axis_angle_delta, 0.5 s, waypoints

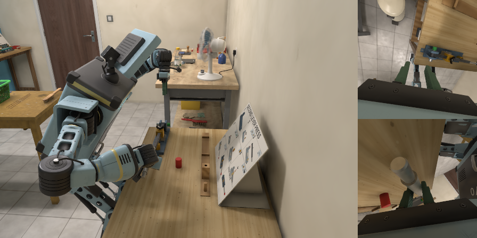R 343 -237 55, -16 71 -68, -96 3 26, 22. L 354 268 209, 0 -19 -98, 0 -98 19, 39. Base. Camera 569 -1184 732, -8 90 -43, 100 9 -1

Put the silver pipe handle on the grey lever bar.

right position: 0.0 0.8 0.0; rotation: -0.83 -0.55 -0.06 0.1; gripper: 1.2
left position: 0.0 0.0 0.0
